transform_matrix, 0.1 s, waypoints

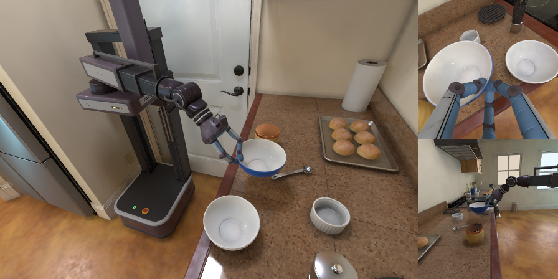R 337 755 1065, 26 69 -67, 53 -69 -50, 2, tips 0 -11 147, 1 3 144, -10 8 143. Camera 754 858 1477, -73 -32 -61, -35 93 -8
matrix: 0.808 0.527 0.264 0.337 0.222 -0.687 0.692 0.755 0.546 -0.500 -0.672 1.065; gripper: 0.002; thumb: 0.000 -0.011 0.147; index: 0.001 0.003 0.144; middle: -0.010 0.008 0.143

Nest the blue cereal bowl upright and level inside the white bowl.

matrix: 0.809 0.527 0.262 0.342 0.217 -0.681 0.699 0.754 0.547 -0.509 -0.665 1.066; gripper: 0.015; thumb: 0.000 0.016 0.128; index: -0.010 -0.019 0.129; middle: -0.002 -0.010 0.134
